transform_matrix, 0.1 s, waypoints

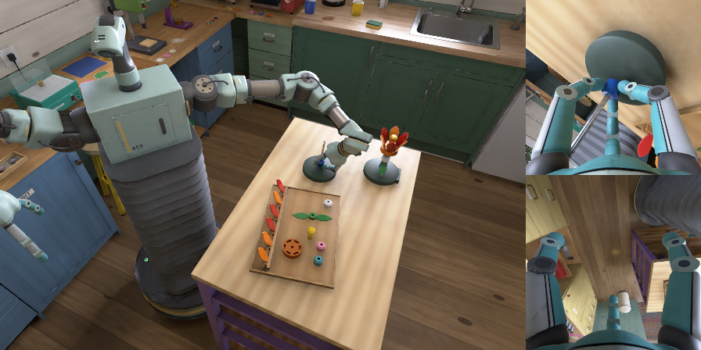R 378 -352 346, 0 0 -100, 0 100 0, 142, tips 0 -82 147, 71 41 147, -71 41 147. L 258 602 55, -52 -14 -84, 82 21 -54, 26, tips 0 16 146, 19 -12 147, -19 -13 148. Base. Camera 995 -51 991, -61 32 -73, 46 89 0
right matrix: -1.000 0.002 -0.001 0.378 0.002 1.000 0.001 -0.352 0.001 0.001 -1.000 0.346; gripper: 0.142; thumb: 0.000 -0.082 0.147; index: 0.071 0.041 0.147; middle: -0.071 0.041 0.147
left matrix: -0.247 0.816 -0.522 0.258 0.969 0.206 -0.137 0.602 -0.004 -0.540 -0.842 0.055; gripper: 0.026; thumb: 0.000 0.016 0.146; index: 0.019 -0.012 0.147; middle: -0.019 -0.013 0.148
base: 0.000 0.000 0.000

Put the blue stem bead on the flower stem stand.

right matrix: -1.000 0.002 0.000 0.378 0.002 1.000 0.001 -0.352 0.000 0.001 -1.000 0.346
left matrix: -0.247 0.813 -0.528 0.255 0.969 0.204 -0.140 0.601 -0.006 -0.546 -0.838 0.053; gripper: 0.037; thumb: 0.000 0.025 0.146; index: 0.026 -0.015 0.147; middle: -0.025 -0.016 0.148
base: 0.000 0.000 -0.001
